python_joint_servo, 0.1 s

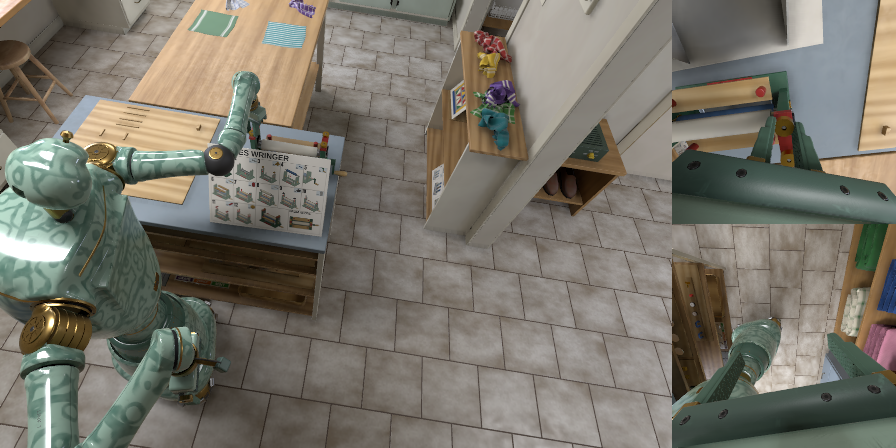R joints 122 76 -92 128 157 -132 102, 342 -331 273, 0 0 -100, 0 -100 0, 110. L joints 94 -3 76 83 -40 -129 -158, 461 524 206, 0 1 -100, -82 58 1, 23. Torso joints 338. Base. Camera 561 -538 1219, 14 53 -84, 99 -12 9
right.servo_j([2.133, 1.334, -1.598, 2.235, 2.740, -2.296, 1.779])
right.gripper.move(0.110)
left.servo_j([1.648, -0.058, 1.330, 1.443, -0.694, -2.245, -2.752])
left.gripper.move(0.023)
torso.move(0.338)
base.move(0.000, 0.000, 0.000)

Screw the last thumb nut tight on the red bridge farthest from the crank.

left.servo_j([1.668, -0.063, 1.354, 1.440, -0.739, -2.216, -2.574])
left.gripper.move(0.040)
